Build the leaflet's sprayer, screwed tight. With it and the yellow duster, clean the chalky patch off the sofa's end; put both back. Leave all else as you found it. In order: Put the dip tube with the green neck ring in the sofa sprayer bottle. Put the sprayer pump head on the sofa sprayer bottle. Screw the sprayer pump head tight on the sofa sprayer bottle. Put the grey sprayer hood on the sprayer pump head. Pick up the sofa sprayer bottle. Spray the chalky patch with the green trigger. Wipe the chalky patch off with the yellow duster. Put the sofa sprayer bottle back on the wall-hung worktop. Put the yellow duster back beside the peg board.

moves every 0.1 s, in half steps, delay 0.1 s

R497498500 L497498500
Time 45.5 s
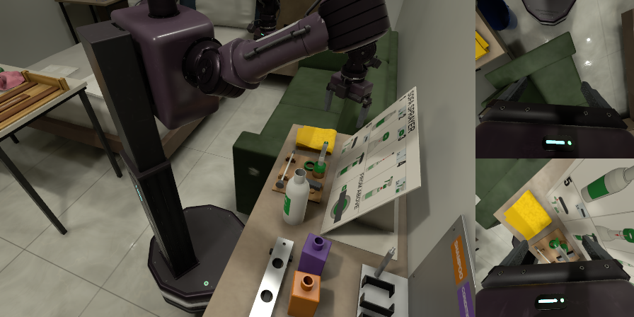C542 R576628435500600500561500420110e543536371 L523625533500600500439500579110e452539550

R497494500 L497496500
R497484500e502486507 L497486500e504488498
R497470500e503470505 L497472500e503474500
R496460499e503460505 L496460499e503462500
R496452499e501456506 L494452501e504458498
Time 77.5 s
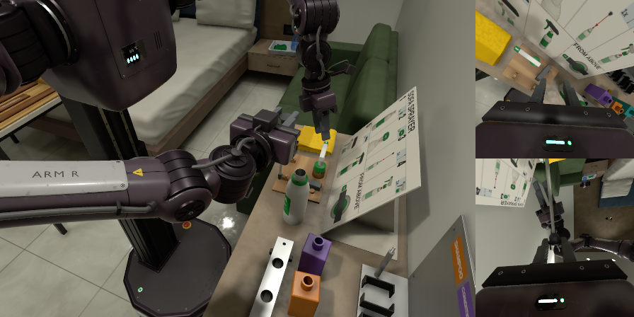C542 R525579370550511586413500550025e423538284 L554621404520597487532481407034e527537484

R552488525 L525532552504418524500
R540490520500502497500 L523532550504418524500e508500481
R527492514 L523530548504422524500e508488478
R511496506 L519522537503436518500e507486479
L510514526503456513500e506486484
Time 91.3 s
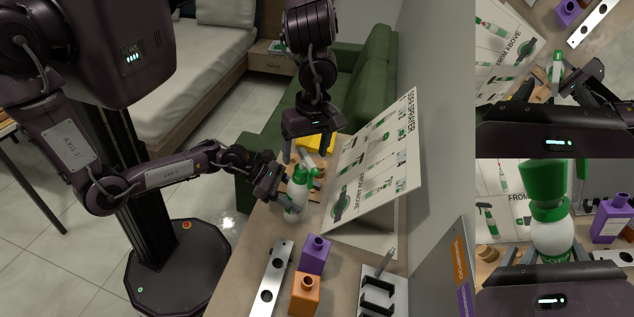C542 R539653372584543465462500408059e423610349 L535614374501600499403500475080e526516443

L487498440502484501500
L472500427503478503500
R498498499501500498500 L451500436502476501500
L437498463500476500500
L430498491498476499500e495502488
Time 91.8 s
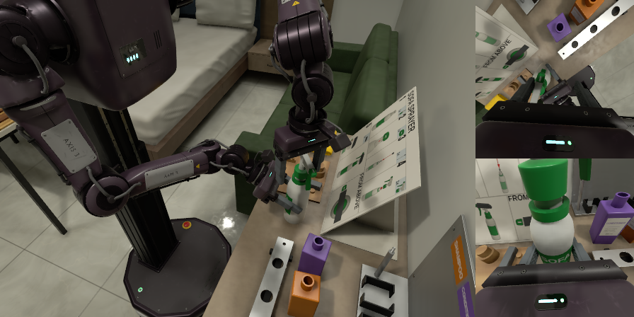C542 R539653372584542465461501408059e423610349 L527615359499600500409500458081e523519430

L438498519498476499500
L450498542500476500500
L476500558500476500500
L500502565500476500500
L528500560500476503500
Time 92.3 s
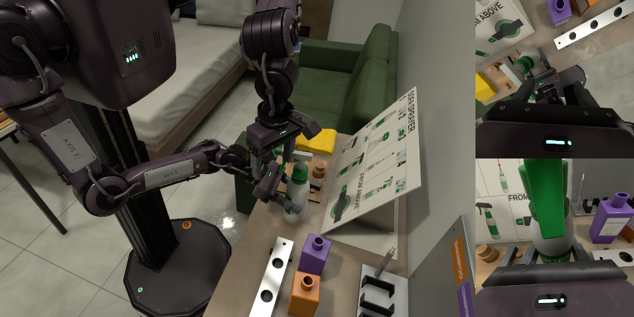C542 R539653372584542465462500408059e423611349 L516615368501600500421500439080e525519435

L553500549502476501500
L569500523500476500500
L576500496500476500500
L570500469501476498500
L556500445501476498500
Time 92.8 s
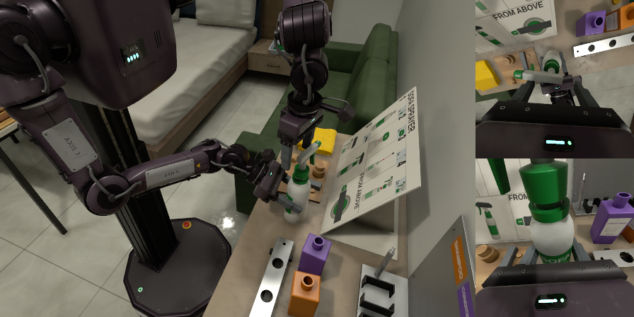C542 R539653372583543465462500408059e423610349 L534615373499600500439500421080e528521442

L530498429500476500500
L507498423500476500500e469506418
L479498431500478497500e466496425
L458498444500478497500e472498446
L440498469498476499500
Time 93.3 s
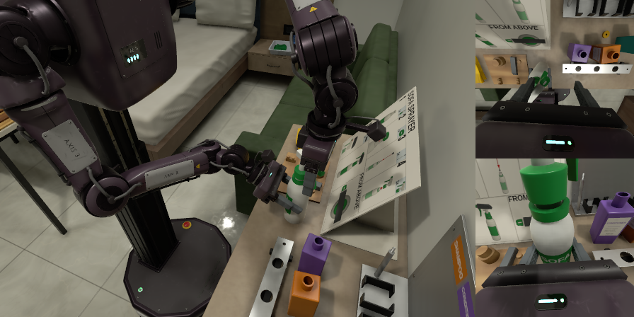C542 R539653372584542466462501408059e423611349 L536615356500600501456500410081e522522426

L436498496498476499500
L443500525500476500500e507488519
L456500550500476500500e515482538
L479500566500480500500
L503500572499488502500
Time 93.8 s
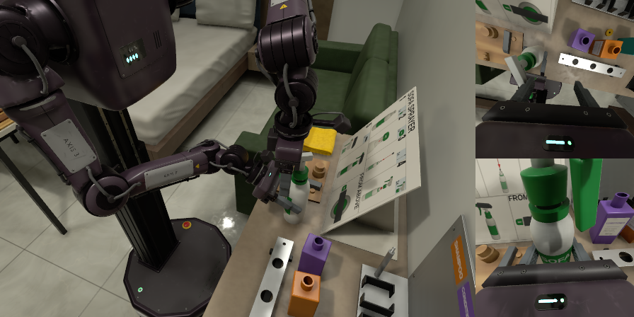C542 R539653372584542465462500408059e423610349 L522615360500600500477500403080e522520428

L528500567502494501500
L548500555502496501500
L561500527
L568500499
L559500479
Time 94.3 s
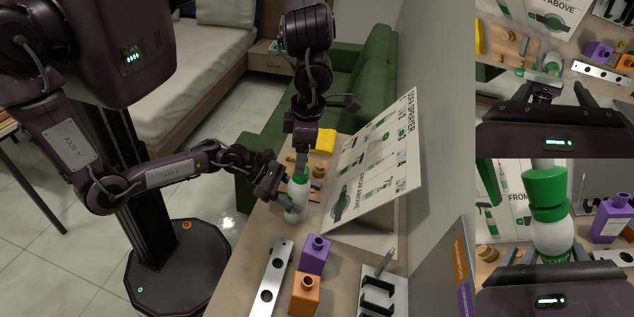C542 R539653372583543465462500408059e423610350 L536616372499600500482500402080e527520441

L542498465
L525498464
L513498469
L504498480
hold
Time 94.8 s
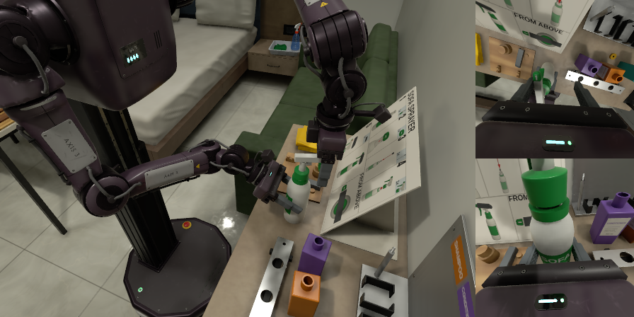C542 R539653372584542466462500408059e423611349 L543616364499600500482500402080e525522433

hold
hold
hold
hold
R497498503
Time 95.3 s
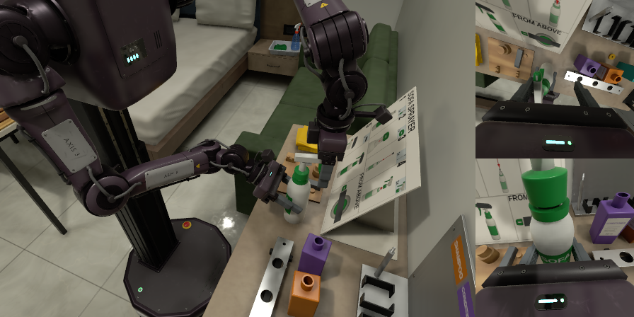C542 R539653372584542465462500408059e423611349 L543616364499600500482500402080e525522432

L497498500
hold
hold
hold
L491498508500500500460
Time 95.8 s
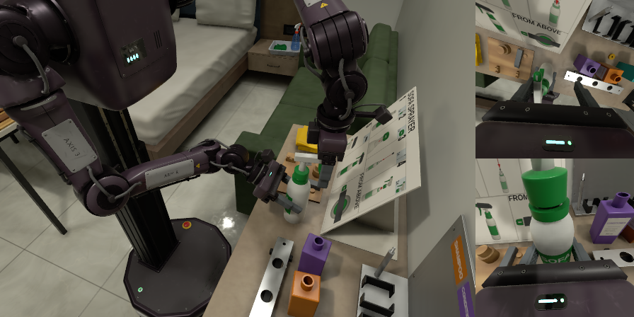C542 R539653372584542465462500408059e423611350 L543616364499600500482500402080e525522432

L484498516500500500460
L480498525500498497460
L475498531
L472498531500498500460e507492526
L474500528500498500467
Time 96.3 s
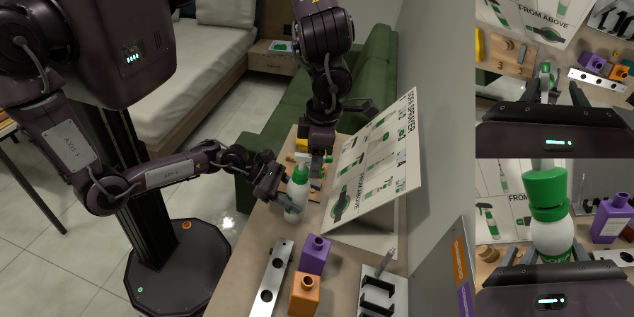C542 R539653372584542465462500408059e423610350 L538616370501600500484500401045e527521439

L479500522
L484500513500498500470
L489498507
L492500501
R500498500499500502500
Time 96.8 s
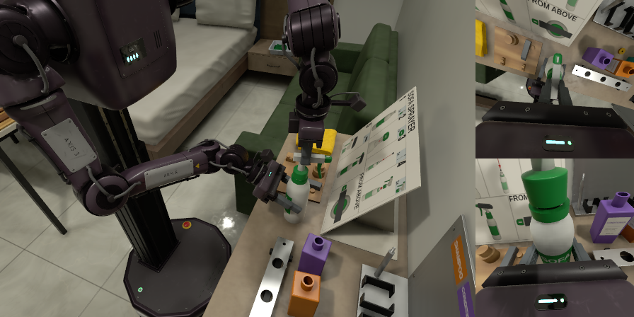C542 R539653372584542465462501408059e423610349 L535616374502600500485500401013e528520443

L494500501
hold
L494500501500502503500
L494500501500510503500
L494500501500520503500
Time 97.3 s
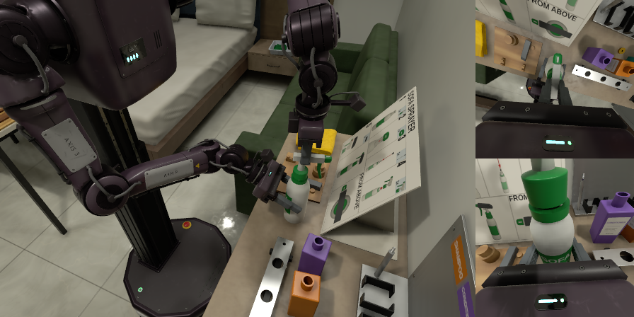C542 R539653372584542465462500408059e423610350 L535616374501600499482500402013e528520443

L493500499502528501500
L493500499502534501500
L494500501502536501500
L496500502500538503500
L496500502502538501500
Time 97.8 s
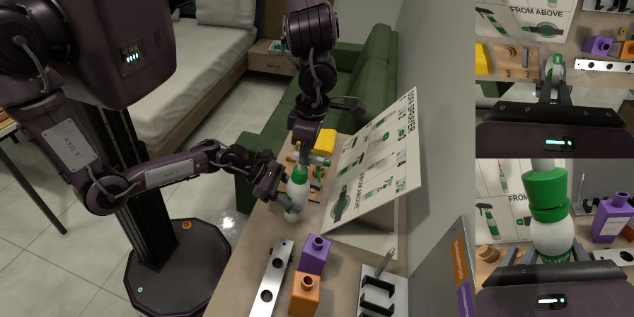C542 R539653372584542465461500408059e423610350 L535616374501600499454500411013e527518443

L494500501502538501500
L494500501502538501500
L496500502502540501500
L496500502502540501500e492486488
L496500502503538500500
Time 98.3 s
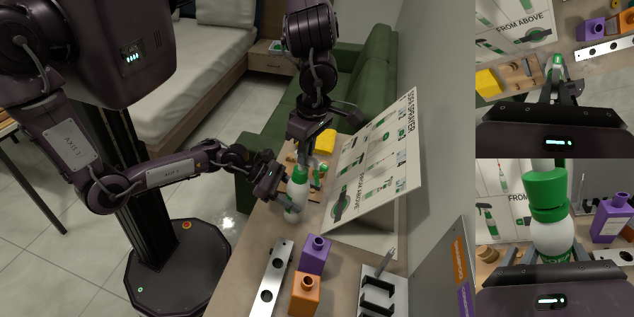C542 R539653372583542464460499408059e423611351 L535616373500600499427500432013e526515442

R499496502 L495500503503532500500
L495500503502528501500
hold
L496500502
hold
